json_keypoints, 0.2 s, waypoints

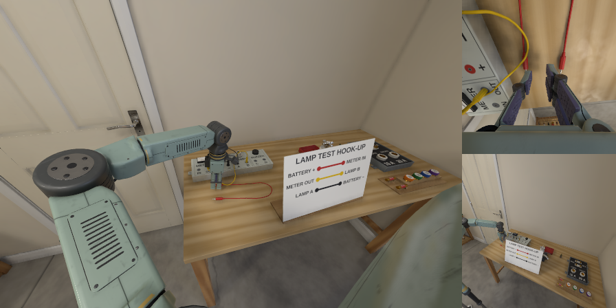R 663 -250 55, 5 7 -100, -87 49 -1, 26. Base. Head -33 36. Camera 229 -48 554, 68 -44 -59, -54 -84 0
{"arm": {"points": [656.7, -258.9, 174.5, 682.7, -261.2, 55.2, 642.8, -238.9, 54.8]}, "base": [0.0, 0.0, 0.000], "head": [-0.575, 0.628]}

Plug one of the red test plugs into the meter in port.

{"arm": {"points": [664.6, -258.6, 172.5, 690.6, -261.0, 53.2, 650.7, -238.7, 52.8]}, "base": [0.1, 0.0, 0.000]}
